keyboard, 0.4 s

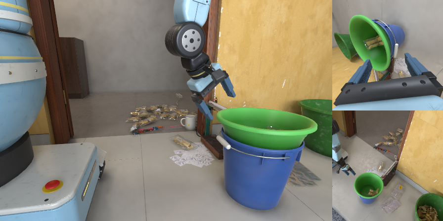R 166 133 536, 54 80 26, -72 60 -35, 93. Camera 534, 0 28 96, 100 0 0

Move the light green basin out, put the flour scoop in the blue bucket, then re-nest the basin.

> a9 r13 s5
